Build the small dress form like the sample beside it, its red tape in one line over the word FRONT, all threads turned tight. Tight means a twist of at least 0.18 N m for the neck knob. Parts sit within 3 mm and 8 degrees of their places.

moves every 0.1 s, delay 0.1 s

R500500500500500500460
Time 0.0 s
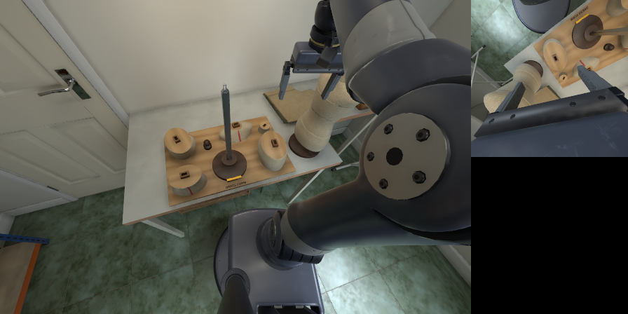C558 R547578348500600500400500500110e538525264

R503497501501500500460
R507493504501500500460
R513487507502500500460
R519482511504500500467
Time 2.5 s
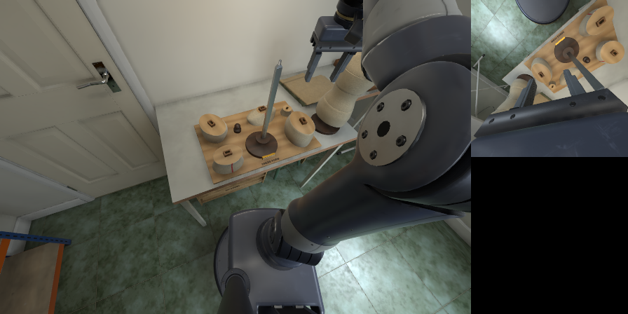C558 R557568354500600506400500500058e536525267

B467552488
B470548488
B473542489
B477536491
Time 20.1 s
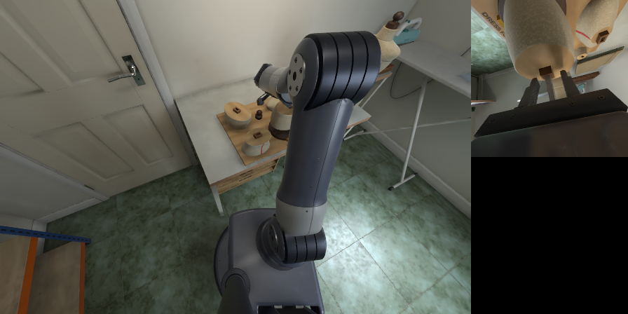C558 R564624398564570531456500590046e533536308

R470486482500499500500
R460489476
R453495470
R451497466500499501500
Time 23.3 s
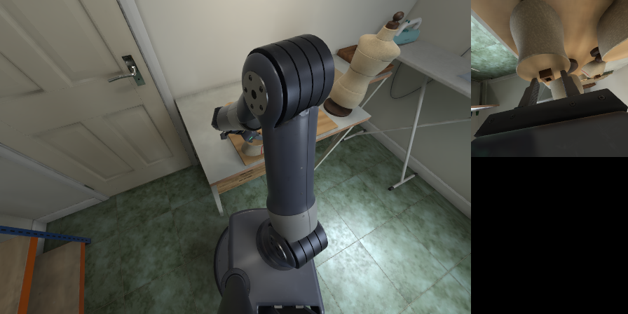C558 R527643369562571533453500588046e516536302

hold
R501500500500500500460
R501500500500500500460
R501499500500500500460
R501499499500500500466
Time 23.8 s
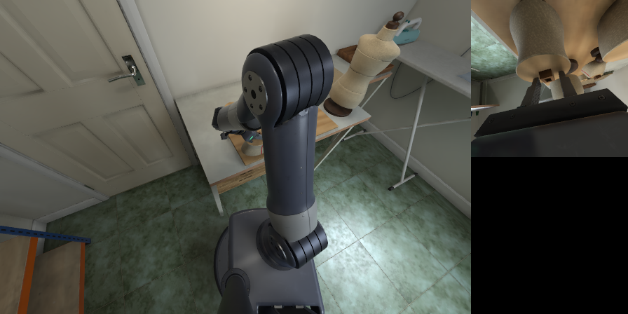C558 R527643370562571533453500588030e516536302

hold
hold
R501496499
R501488499
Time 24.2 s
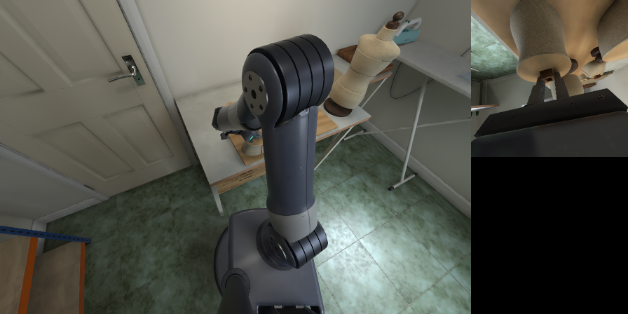C558 R527643369562571533453500588021e517536302

R502476498
R503464496
R506454493501501500500
R509447491
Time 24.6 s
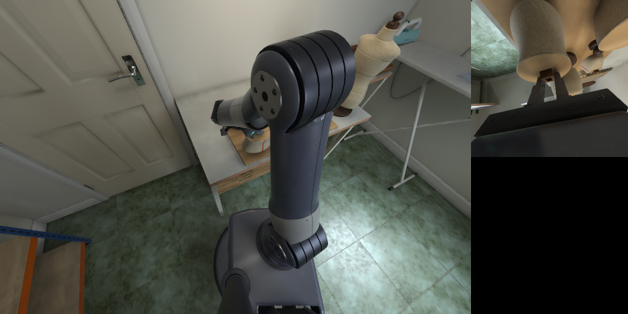C558 R527631368562571533453500588021e522531292

R513443491500501500500
R516443493500502500500
R518445496
R522445499
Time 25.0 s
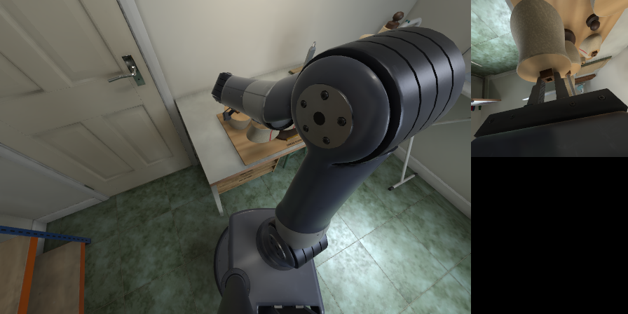C558 R533607365563571532455500589021e532526277

R525446501500501499500
R527446504
R528448506
R528449506
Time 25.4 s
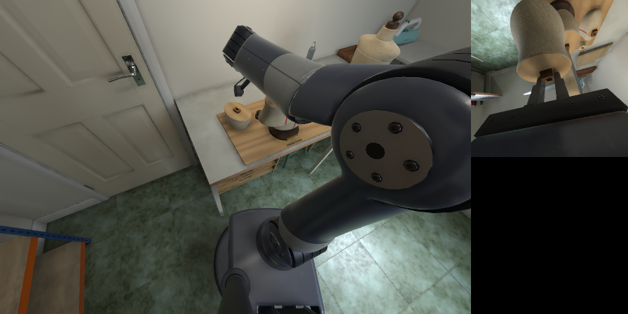C558 R544583366563571531455500590021e536525269

R527452506
R523460505
R518468504
R513477503
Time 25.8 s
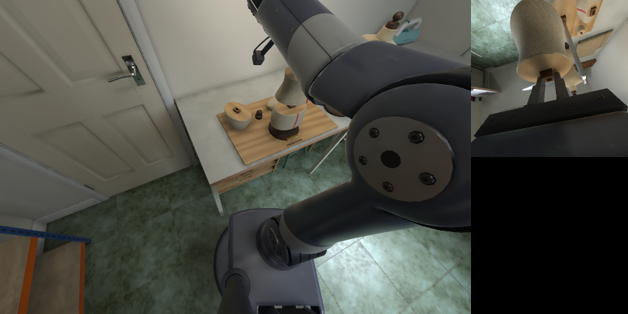C558 R555564369563571531456500590021e537525268

R509484502
R506490502
R504494501
R502497500501501500500
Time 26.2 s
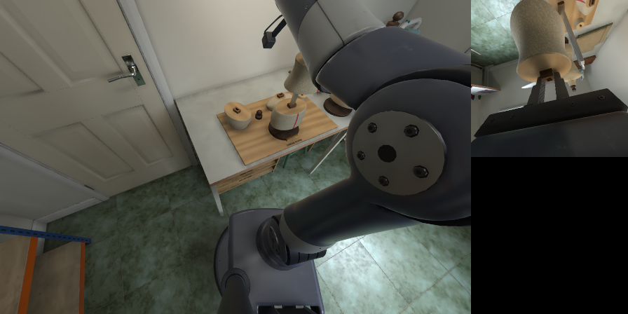C558 R558558370563571531455500590021e537525269

hold
R500500499500500500500
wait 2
R501499500
hold
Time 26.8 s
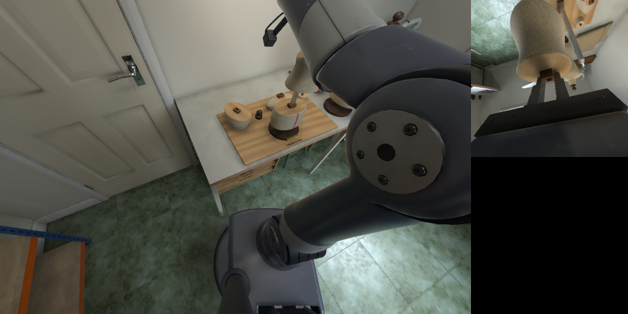C558 R558557370564570531456500590021e537525269

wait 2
R502492502
R503483506
R505473511
R506466515500501500500
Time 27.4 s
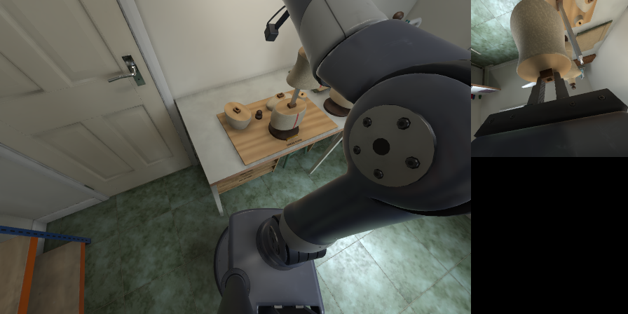C558 R559554371564571531456500590021e537525271

R508466518
R508470521
R508477527
R507485534
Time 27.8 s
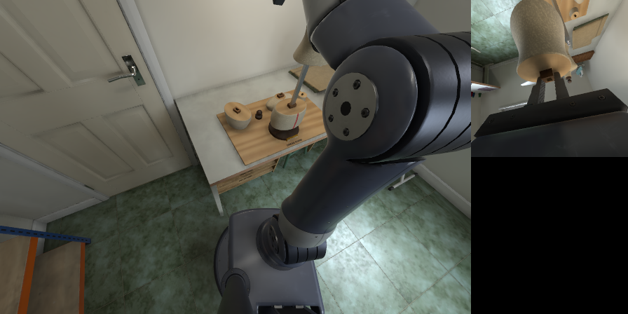C558 R562540379564571530457500590021e535527282

R506495537
R505501536501499499500
R504508525
R502513512
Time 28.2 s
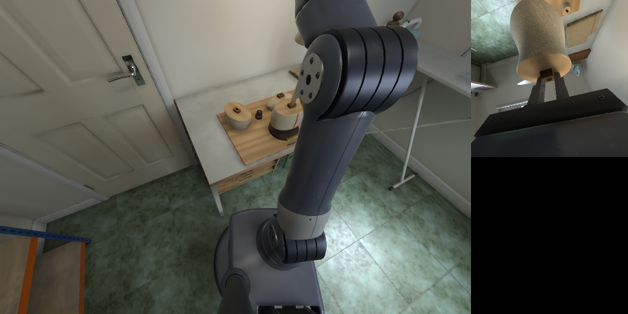C558 R564538396564570531456500590021e534533302

R501514503
R501511500
R500506498
R500501498500500501500
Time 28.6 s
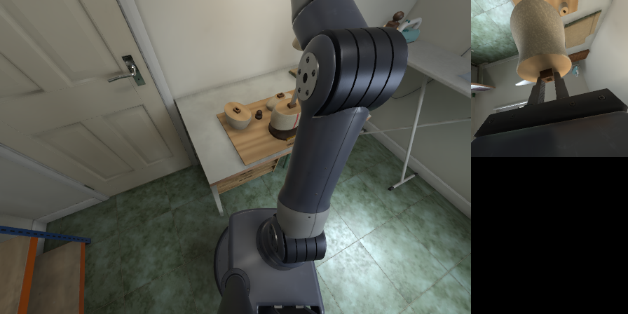C558 R565544398564570531456500590021e534533301

hold
hold
hold
R501501499
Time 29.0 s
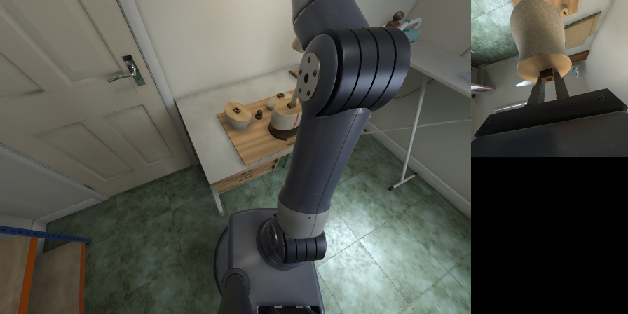C558 R565544398563571531456500590021e534533301

R501503500
R501504499
R501504499
R501503499
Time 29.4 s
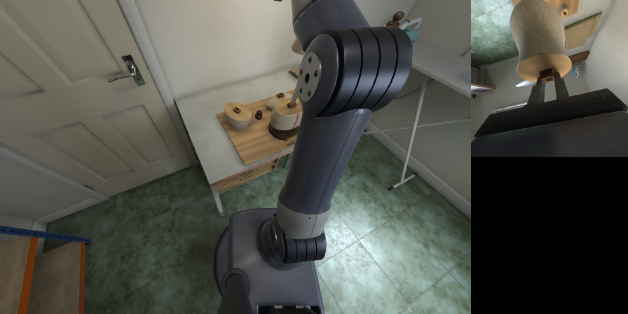C558 R565546398563571531456500590021e535532300

R500504499
R500504499
R500504499
R501505499
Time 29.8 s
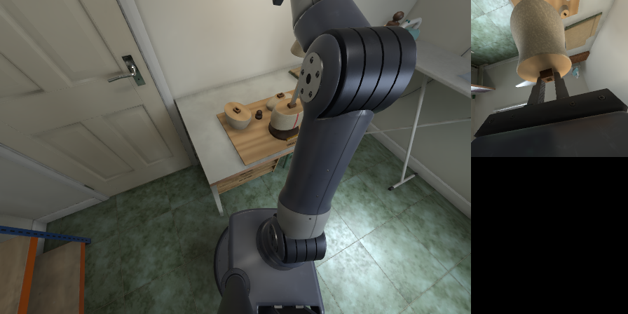C558 R565548398563571531456499590021e535532299

R501504499
R500503499
R500504499
hold
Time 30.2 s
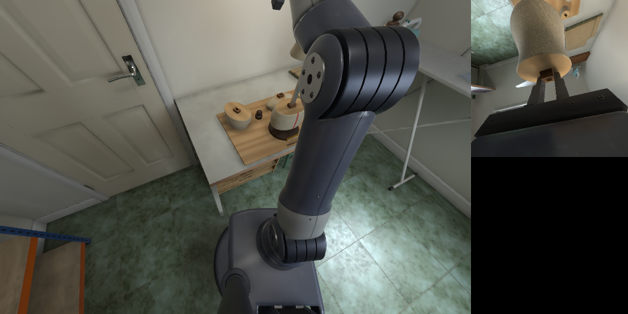C558 R565550398564571531456500590021e535532299

R500500499500499500500
hold
hold
hold
R501501499
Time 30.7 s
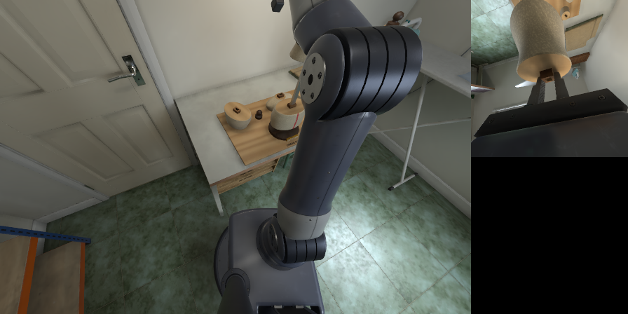C558 R565550398564571531455500590021e535532298

R501513500
R501526500
R500538500
R500546500
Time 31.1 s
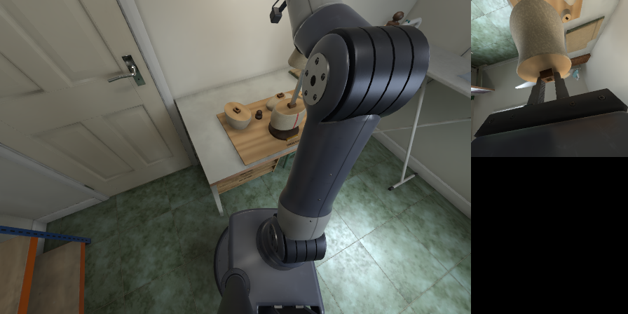C558 R565561399564570531456500590022e535531296

R500549500
R500551500
R500549501
R500549501
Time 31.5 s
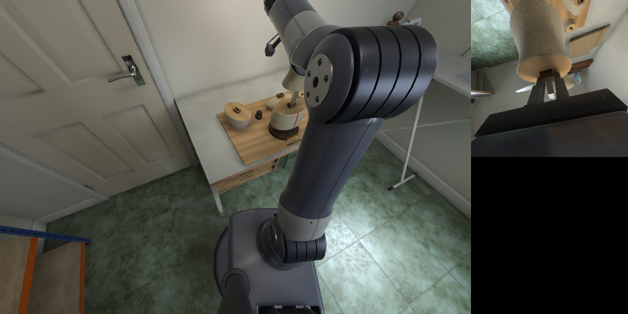C558 R565580398564570531456500590022e535530296

R501549501500500500500
R501547500
R501535500
R501519500
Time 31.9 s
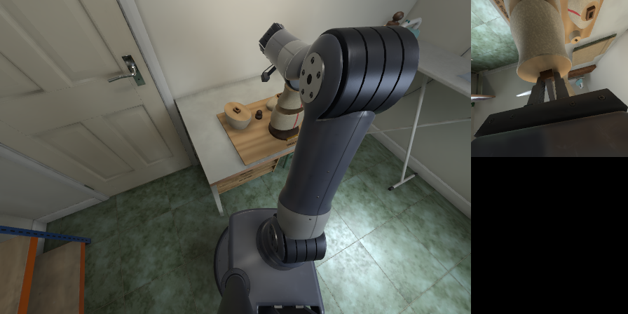C558 R565602398564570531456500590021e535532300

R501510500
R501507500
R501503500
hold
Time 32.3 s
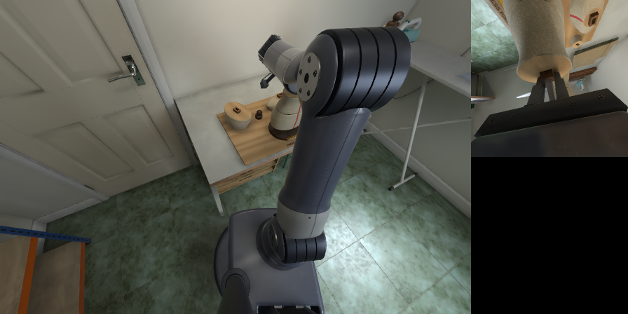C558 R565605398564570531456500590021e535533301

hold
R501498500500500500525
hold
R501498500
R500497499
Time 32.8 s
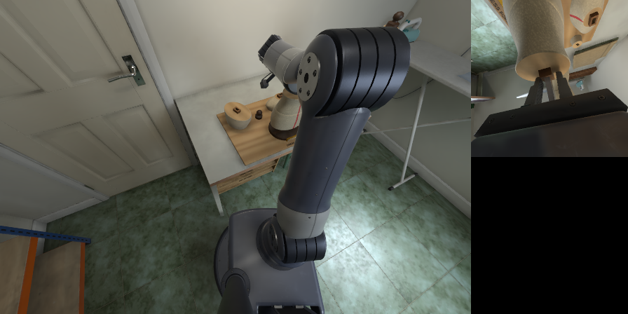C558 R565605398564570531456500590038e535533301

R497494497
R492491494500499500500
R481488489500495501500
R471487484499491502500
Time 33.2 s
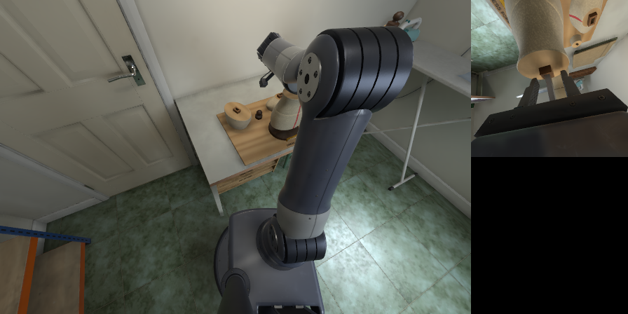C558 R562602397563571532454500589046e534531297

R461491480498484504500
R456497480497478504500
R457501486497474504500
R461504494497472504500
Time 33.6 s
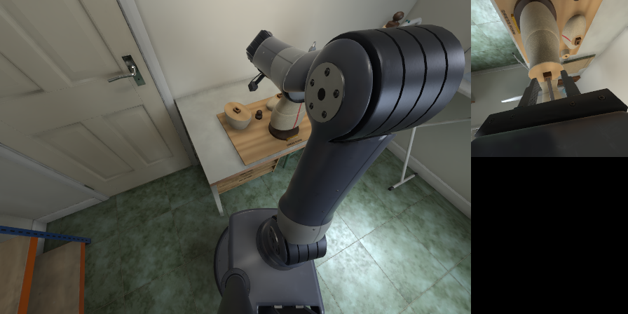C558 R547599390552574543436500577046e533528286

R468506501497472503500
R472507506497471502500
R475509509497471501500
R476512509498472501500
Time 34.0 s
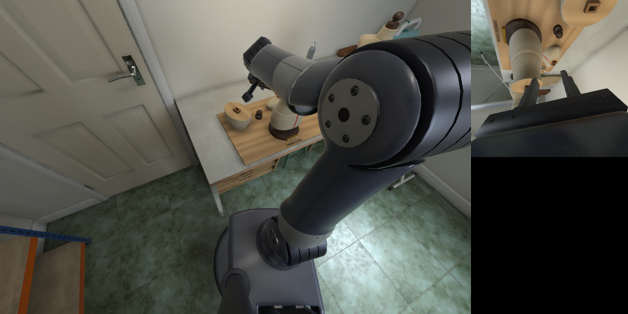C558 R531602390524578558408500539046e535526279

R477515509499473501500
R477516508500473500500
R477517508501474500500
R477517508501476500500
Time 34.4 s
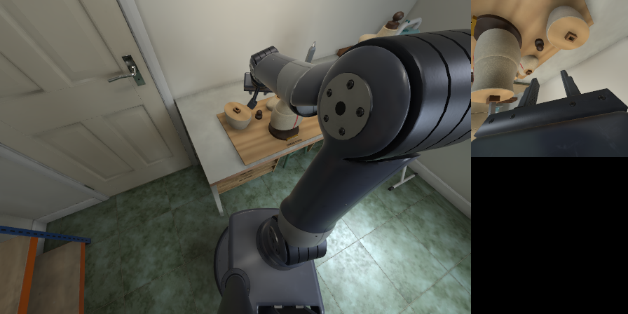C558 R521608394502579561400500503046e535527282

R477519507501476500500
R478519507501477501500
R482518507502478501500
R485518507503479501500
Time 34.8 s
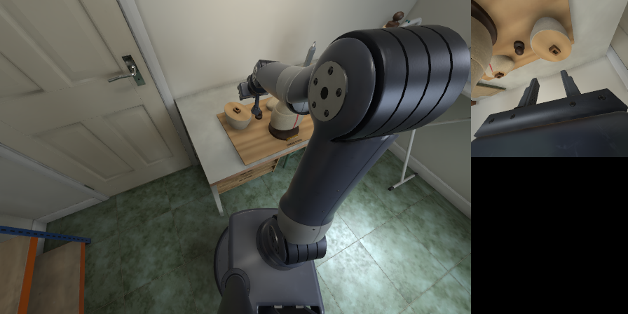C558 R511618398478578559406500465046e534529292

R490519506503481502500
R496519506504482503500
R500516506504484503500
R502515506504487503500
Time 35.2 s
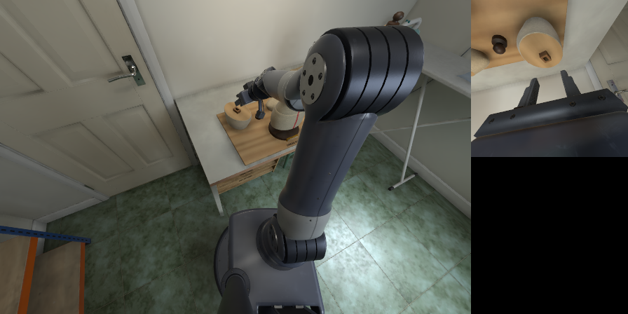C558 R507626401460574554419500441046e536533302

R501514505504490502500
R500512505503493501500
R499509504501496501500
R499506502
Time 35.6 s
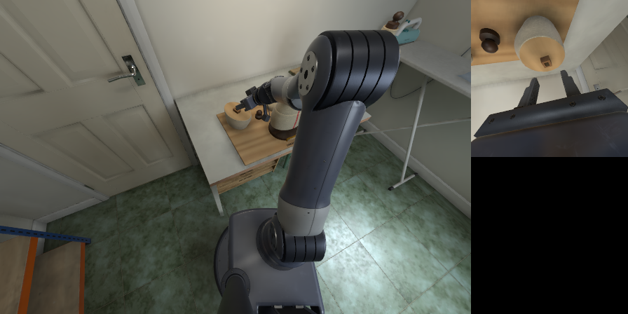C558 R507632403451571551428500431046e537536308

R499503501
R500500500501500500500
hold
hold
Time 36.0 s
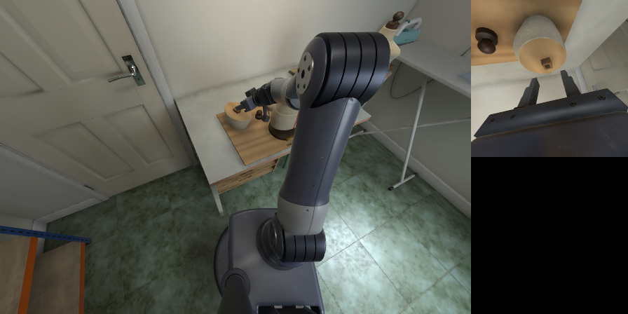C558 R507633404451571551429500430046e537537309

hold
R495509505
R491518511499501500500
R489521513
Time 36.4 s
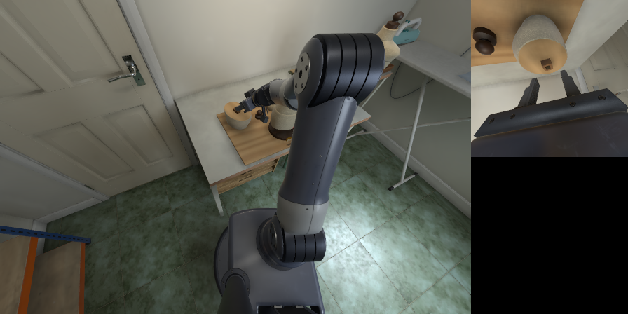C558 R505638406451571551428500430046e536539313

R490519512
R492515509
R495509506
R498503502
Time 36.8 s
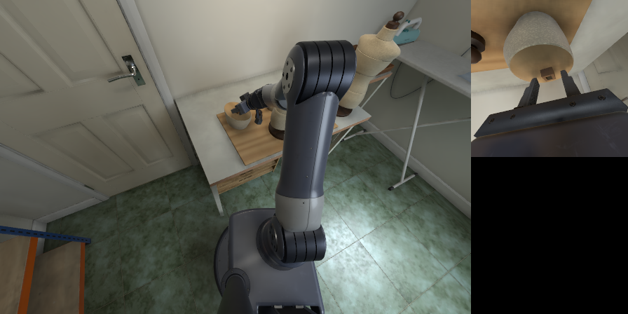C558 R501644411451571551428500431046e534544319

hold
R500499499
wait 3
R501499499500500500460
R501499499500500500460
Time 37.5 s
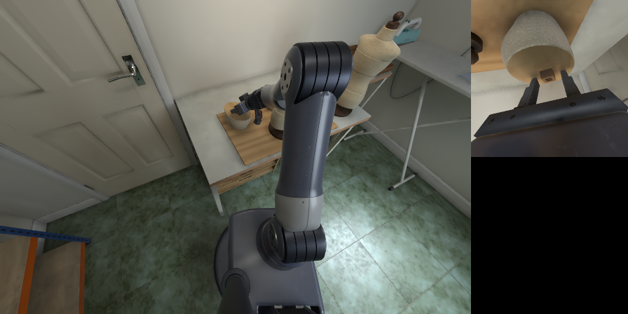C558 R501645411451571551428500431045e534544320

R501499499500500500460
hold
hold
hold
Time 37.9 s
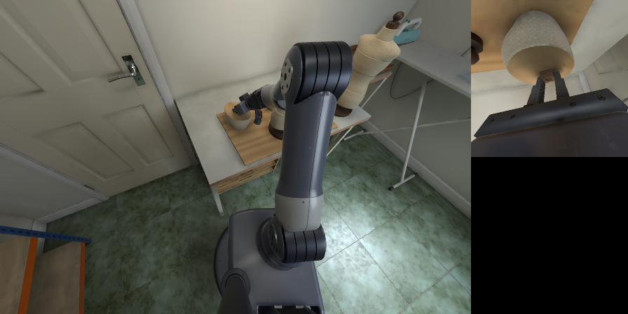C558 R501645411451571551428500431022e534544320

R501495500
R501489499500501500500
R503478498501503500500
R506467496501506500500
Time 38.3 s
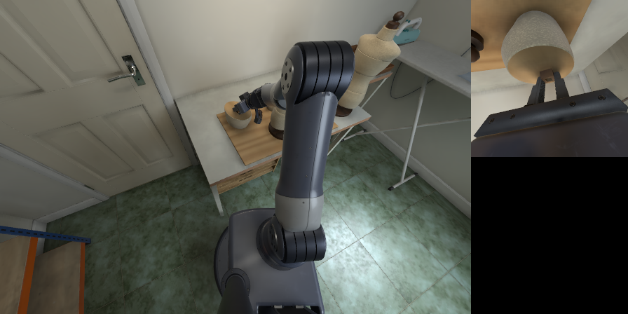C558 R501642411452571551427500432021e534542317

R510458494500509501500
R513454492500513501500
R516453491500515500500
R516454491500515500500
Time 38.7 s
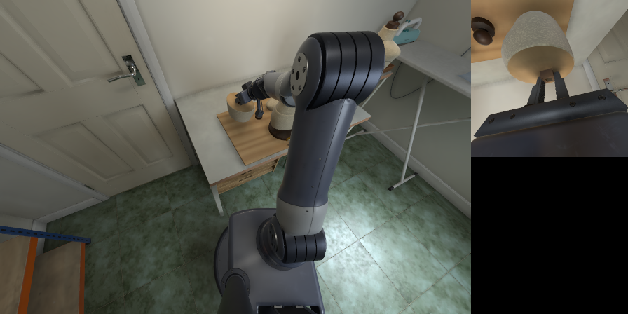C558 R506624408460571558417500444021e535533302

R516457491500516500500
R517458490500516500500
R517459489500516500500
R517461488500517500500
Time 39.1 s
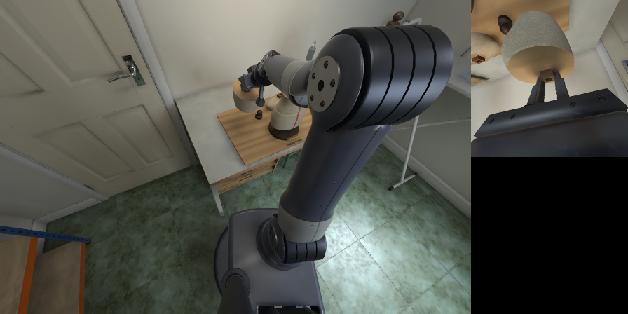C558 R513605404475571566406500465021e536528287

R517462487500518500500
R518463485500519500500
R519464484500520500500
R520465482500522500500
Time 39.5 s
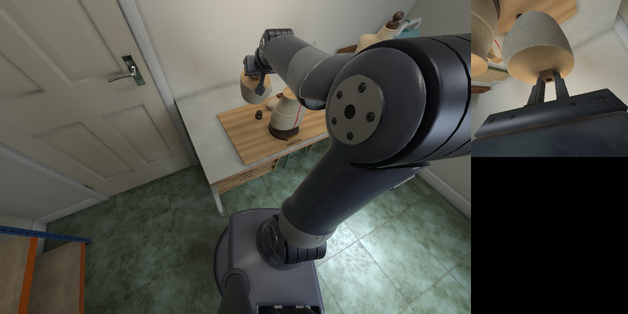C558 R520589399494571570400500492021e536525275

R520467480500523501500
R521469477501524501500
R523471475501525500500
R525473474500526500500
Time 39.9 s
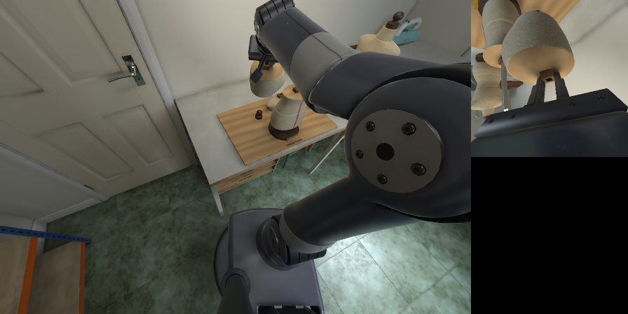C558 R529574389518571568404500527021e538525266

R526477473500526500500
R527479472500526500500
R529480473499526500500
R531480475499526500500
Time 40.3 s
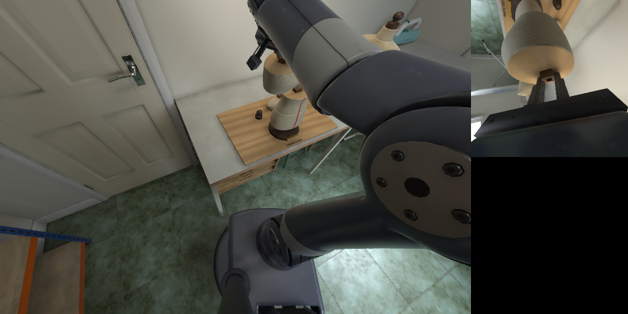C558 R541564378543570556421499561021e539525263

R530483479500524500500
R527486484500520500500
R523490488499516500500
R517493491499512500500
